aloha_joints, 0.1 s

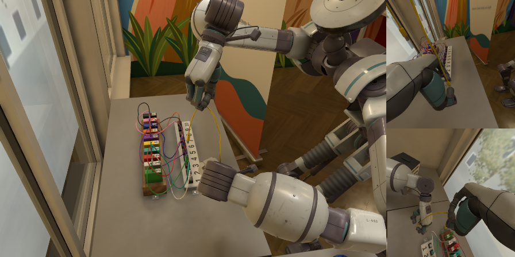R joints 130 5 -65 88 74 -87 37, 682 270 427, 1 0 -100, 71 71 0, 0, tips 26 49 134, 30 64 136, 9 56 78. L joints 89 67 -52 100 119 -81 -39, 627 318 138, -29 -14 -95, -28 96 -5, 9, tips 24 -37 133, 26 -80 136, 9 -54 93. Torso joints 369. Base. Camera 811 942 880, -12 -78 -61, -99 15 0
[1.547, 1.164, -0.902, 1.745, 2.073, -1.422, -0.684, 0.08, 0.024, -0.037, 0.133, 0.026, -0.080, 0.136, 0.009, -0.054, 0.093, 2.262, 0.082, -1.127, 1.537, 1.284, -1.521, 0.639, 0.00, 0.026, 0.049, 0.134, 0.030, 0.064, 0.136, 0.009, 0.056, 0.078, 0.369, 0.000, 0.000, 0.000]

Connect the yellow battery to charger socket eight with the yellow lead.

[1.550, 1.152, -0.902, 1.752, 2.066, -1.417, -0.668, 0.08, 0.024, -0.037, 0.133, 0.026, -0.080, 0.136, 0.009, -0.054, 0.093, 2.262, 0.082, -1.127, 1.537, 1.284, -1.521, 0.639, 0.00, 0.026, 0.060, 0.128, 0.030, 0.055, 0.130, 0.009, 0.055, 0.079, 0.369, 0.000, 0.000, 0.000]
